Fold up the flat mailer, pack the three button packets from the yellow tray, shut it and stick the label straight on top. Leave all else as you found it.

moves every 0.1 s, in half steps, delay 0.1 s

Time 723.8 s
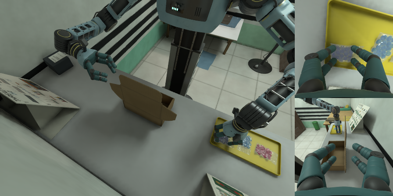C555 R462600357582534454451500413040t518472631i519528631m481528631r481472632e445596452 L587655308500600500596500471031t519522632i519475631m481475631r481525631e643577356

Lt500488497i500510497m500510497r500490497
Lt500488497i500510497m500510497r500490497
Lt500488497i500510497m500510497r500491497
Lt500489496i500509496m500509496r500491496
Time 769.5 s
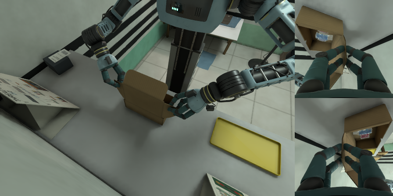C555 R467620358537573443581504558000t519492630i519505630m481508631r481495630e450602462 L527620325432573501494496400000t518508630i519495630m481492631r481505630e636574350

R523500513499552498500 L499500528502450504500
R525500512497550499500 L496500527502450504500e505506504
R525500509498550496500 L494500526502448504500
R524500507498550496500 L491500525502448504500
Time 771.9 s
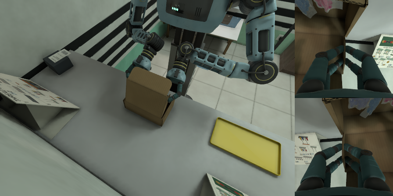C555 R482625364449547428581496441000t519492630i519505630m481507630r481495630e479619469 L523625341465547419593505462000t518508630i519495630m481493630r481506630e613601357

R517538523458496523500 L512534526457500521500e504518520
R515534519466496521500 L510530522463500520500
R512524514476496515500 L506522515475500513500
L503512510
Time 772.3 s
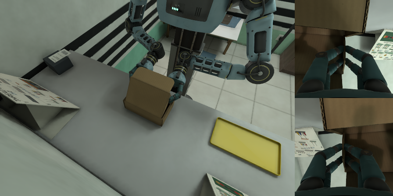C555 R484630367446524419582493443000t519493630i519505630m481507630r481495631e478617478 L525630344461524411592508461000t518508630i519495630m481493630r481506630e615604361

hold
hold
R503502501500500500500
hold
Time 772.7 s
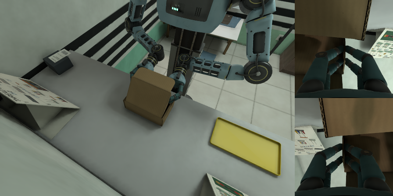C555 R485631368446519418582492444000t519493630i519505630m481507630r481494631e478616480 L525631345460519410592508461000t518508630i519495630m481494630r481506630e615605362

hold
R506500506t500515492i500476485m500477486r500525484
R509498513503498501500t500505498i500491496m500492496r500509496
R516496525503492501500t500499500i500501500m500501500r500499500
R525492537501486502500t500497500i500503500m500503500r500497500
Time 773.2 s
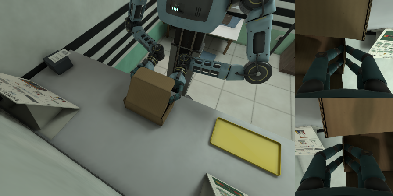C555 R485630368446519418583492444000t519492630i519506631m481507630r481493631e478616480 L525631345460519411592508461000t518508630i519495630m481494630r481506630e615605362

R529490546500482500500t500495500i500505500m500505500r500496500
R528488551500480500500t500483500i500520499m500517500r500482499
R516486555502478499500t500472500i500525500m500523501r500472498
R494484560504474500500t500473498r500476498
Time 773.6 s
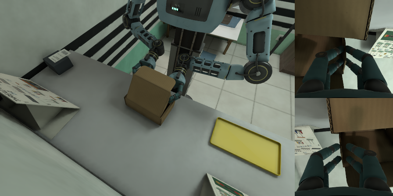C555 R490629375454520413587492452022t519479631i519517631m481517631r481482632e474613486 L525631345460520411591508460000t518508630i519495630m481493630r481506630e615605362

R449482566508468498500t500490499i500511500r500489499
R406476562515462499500t500502500r500499500
R387458514524454498500t500506501
R389442455535448501500t500504501
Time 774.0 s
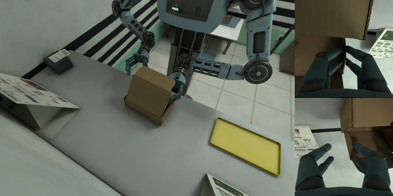C555 R480626385473526407595494470051t519465630i519532631m481532631r481466631e452592496 L525631345460520411592508460000t518508630i519495630m481493630r481506630e615604362

R406430410538448502500m500501500 L500500500498500501500t500479489m500530480r500469478
R422426390539452504500 L502500499
R437428388538456502500
R453430393538454502500
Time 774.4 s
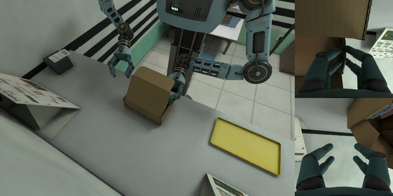C555 R466618370496545411600500496049t519467631i519532631m481533631r481467631e437574486 L525631345460519411591508460000t518508630i519495630m481493631r481506630e615605362

R472432399539452501500
R508442414544444501500
R549452430549436503500
R591464453552430504500
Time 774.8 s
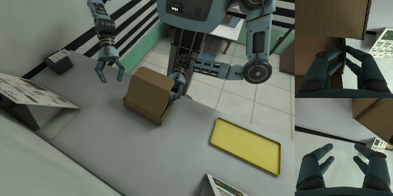C555 R462611357513562423599500517049t519467631i519532631m481533631r481467631e433573475 L525631345460519411592508460000t518508630i519495630m481493630r481506630e615605362

R615474469555426504500
R626482481556426503500
R630488484557428505500
R631490486557428505500
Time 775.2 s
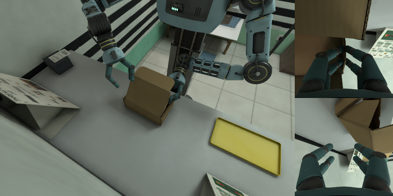C555 R479608352536581453586492550049t519467631i519532631m481533631r481467631e433576452 L525631345460519411592508460000t518508630i519495630m481493631r481506630e615605362

R628490485557430508500
R628492485557430508500
R625492487554434507500
R610494488547444506500
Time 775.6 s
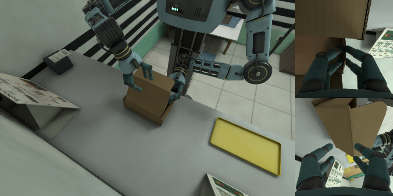C555 R498607350543590494563475574049t519467631i519532631m481533631r481467631e443574425 L525631345460519411592508460000t518508630i519495630m481493631r481506630e615605362

R587496493537456505500
R555496497523470504500
R530498500
hold
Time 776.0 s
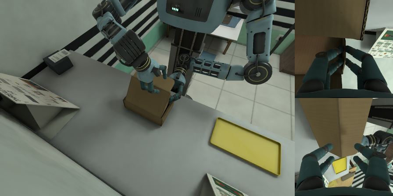C555 R512606349539589523545460580049t519467631i519532631m481533631r481467631e461570406 L525631345460519411592508460000t518508630i519495630m481493631r481506630e615605362

hold
R499500503500500500500
hold
hold
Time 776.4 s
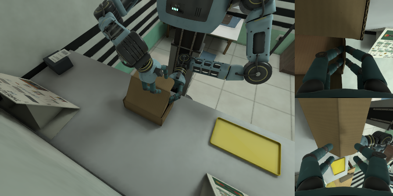C555 R512606349538589523544460581049t519467631i519532631m481533631r481467631e462569406 L525631345460519411592508460000t518508630i519495630m481493631r481506630e615605362

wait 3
L499500503
hold
hold
R504508507
R508516511500502500500
R512524514
R513526516
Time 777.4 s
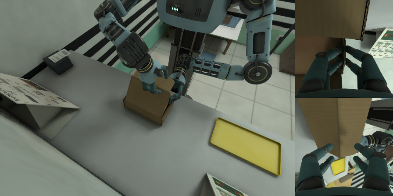C555 R513608349538589523544460580049t519467631i519532631m481533631r481467631e461571406 L525631345460519411592508460000t518508630i519495630m481493631r481506630e615605362

R514526517502502499500e495510507
R513526516
R511518512
hold
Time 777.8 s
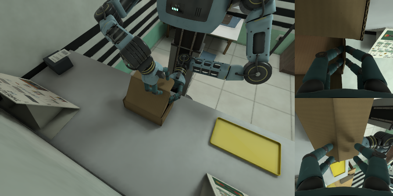C555 R515612351539589523545459580049t519467631i519532631m481533631r481467631e461572407 L525631345460519411592508460000t518508630i519495630m481493631r481506630e615605362

hold
hold
hold
hold
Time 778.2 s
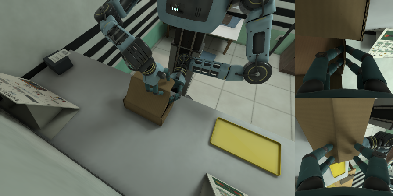C555 R515613352539589523545460580050t519467631i519532631m481533631r481467631e460572407 L525631345460519410592508460000t518508630i519495630m481493631r481506630e615605362

Lt501480489i500531477
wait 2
Rt500501501 L501496506500502500500t500481491i500529480m500527483r500472481
L505494513500506500500t500491497i500514493m500513494r500486493
L513492527500516500500t500501500i500499500m500499500r500501500
L519490540500526500500t500503500i500497500m500498500r500503500
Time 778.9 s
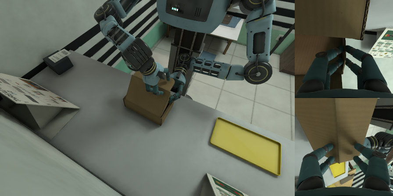C555 R515613352539589523545460580049t519467631i519532631m481533631r481467631e460572407 L525631346458519411591508459000t519508631i519495631m481492631r481506630e615605362

L525490550500534500500t500504500i500496500m500496500r500504500
L529488553500538500500t500513500i500485500m500487500r500514500
Rt500499499 L538488545502544499500t500521499i500480500m500481499r500519500
L550486530501550497500t500517499m500484500
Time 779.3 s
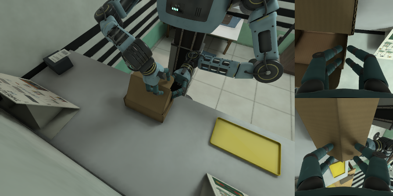C555 R515613352539589524545459579050t519468632i519533631m481533631r481467631e461573407 L529629353444519420582508444017t519518631i519486631m481484631r481515631e623601361

L575484496502560495500t500507500i500490500m500491500
L597482465503570489500t500499500r500504500
L589488445505576479500
L566498441505580468500
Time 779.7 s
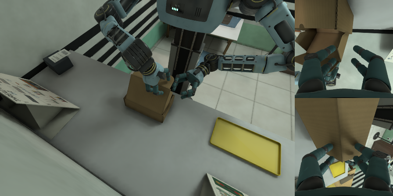C555 R515613352539589524545459579051t519467631i519533631m481533631r481467631e461573407 L540626351419523446557506418040t519529631i519473631m481472631r481527631e648576361

L530510443502578458500
L502516442498576451500
Ri500500501 L483518443496574447500e486470474
L474518444495574448500e460488451
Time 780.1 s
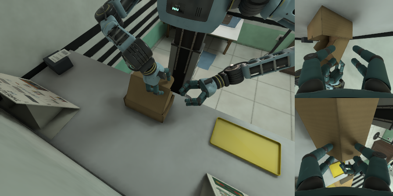C555 R515613352539589524545459579051t519467631i519533631m481533631r481467631e461573407 L542629344411542482519497402040t519528631i519472631m481472631r481528631e654563363

L469518444495572448500
L469518446495572448500
Ri500499500 L465516448494572451500
L465514453494570451500
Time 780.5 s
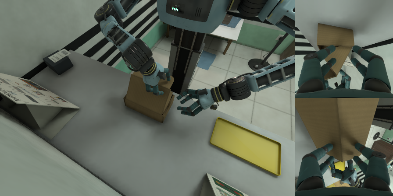C555 R515613352539589524545459579051t519467631i519534632m481533631r481467631e461573407 L538632337422562509484494401040t519528631i519472631m481472631r481528631e648563356

L469512460496560459500
Ri500499499 L475508470496546468500
L484504484497528479500
Ri500498499
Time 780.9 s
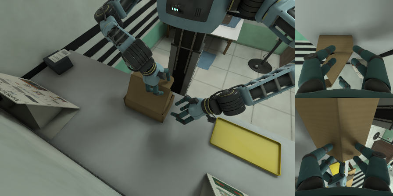C555 R515613352539589524545459579051t519467631i519534631m481533631r481467631e461573407 L534635330444577530453499412040t519528631i519472631m481472631r481528631e630564344

hold
L499500503499502498500
hold
hold
L499498503
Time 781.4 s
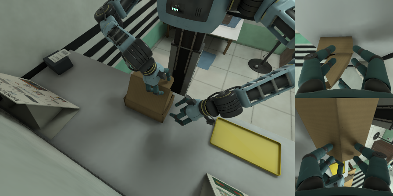C555 R515613352539589524545459579050t519467631i519533631m481533631r481467631e460573407 L534635330446579531450500413040t519528631i519472631m481472631r481528631e628564343

L498500505
L491506516500498500500
Ri500499501 L484514529500496500500
L476518540500496500500
L475522541500494500500
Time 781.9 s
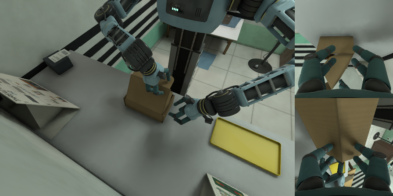C555 R515613352539589524545459579050t519467631i519533631m481533631r481467631e461573407 L532637333446578530452500413040t519528631i519472631m481472631r481528631e628565343

L480524534
L486526524
L491524512
L493522508
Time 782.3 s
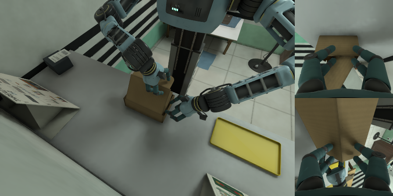C555 R515613352539589524545459579050t519467631i519533632m481533631r481467631e461573407 L529641337445578529453500412040t519528631i519472631m481472631r481528631e626566343

L496516505
hold
Ri500500499
hold
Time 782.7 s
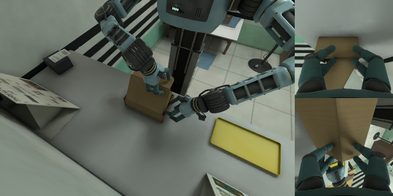C555 R516613352539589524545459580050t519467631i519532632m481533631r481467631e461573407 L529641337445578529453500412040t519528631i519472631m481472631r481528631e626567343

hold
Ri500501500 Lr500501501
hold
R496500502
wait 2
R498502508489500506500 Lm500499501
R499504514481498511500
R500508521468498517500
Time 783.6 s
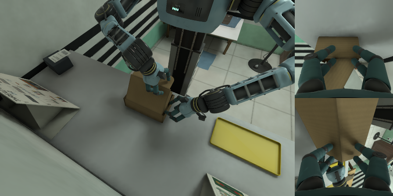C555 R515613352538589523545460580051t519467631i519533631m481533631r481467631e460573408 L529641337444578529453500411040t519528631i519472631m481472631r481527631e626567343

R500510525461496521500 Lr500502501
R500514525458496523500
R502516524456496524500
R503520519455498522500
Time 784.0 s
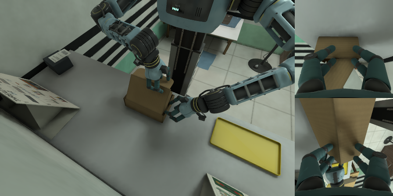C555 R515615355527596504547483587051t519467631i519534631m481533631r481467631e453573413 L529641337444578529453500411040t519528631i519472631m481472631r481528631e626567343

R504526516455498522500
R503532510459500520500i500499501
R500540504464500517500
R497546499473500513500 Lr500502501
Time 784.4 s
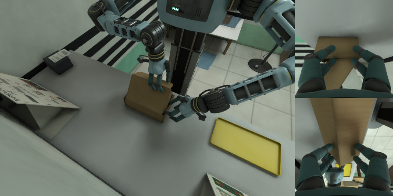C555 R516618356516597484547506588051t519467631i519534631m481533631r481467631e450574416 L529641337444578529454500411040t519528631i519472631m481472631r481528631e626567343

R495550496482500510500i500497500 Lm500499501
R495550496488500507500 Lm500499502
R497552499491500505500
R503548510490500503500i500496500 Lr500502501
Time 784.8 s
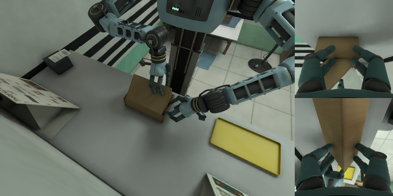C555 R516625356510596473546520586052t519467631i519535631m481533631r481467631e450577418 L529641337444578529454500411040t519528631i519472631m481473631r481528631e626567343

R507542521490500503500 Lm500498501r500502501
R513532532496500502500
R516524537507500496500i500496499m500498499r500501500 Lm500497501
R516520537521500489500t500507500i500491499m500492499r500507500
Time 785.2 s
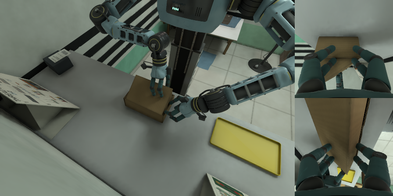C555 R517631358508594468546525585057t519462631i519535632m481533631r481467631e450580420 L529641337444578529453500412040t519528631i519472631m481473631r481528631e626567343

R518520538533500482500t500512499i500492498m500491498r500508499
R517530536540500478500i500493499m500493499r500511499 Lr500501500
R519540535542498477500t500514500 Lr500499499
R517552532535498481500r500513499
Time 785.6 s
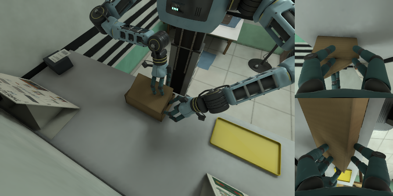C555 R518631362513596477547515587057t518456630i519529630m481525630r481463631e450580420 L529641337445578530453501412040t519528631i519472631m481470631r481530632e625567343

R500500500500500500500 L500500500500500500500
R499500498498500501500 Lm500500501
hold
Ri500495499r500511499 Lm500503500
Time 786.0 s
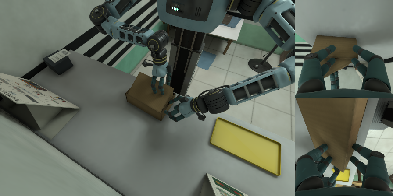C555 R519631363514597478547513587055t518458630i519529630m481524630r481464631e450580420 L529641337445577531453502412040t519528631i519472631m481469632r481528631e625568343

Ri500492499 Lm500504499
Lm500505499
Lm500505499
Lm500505499
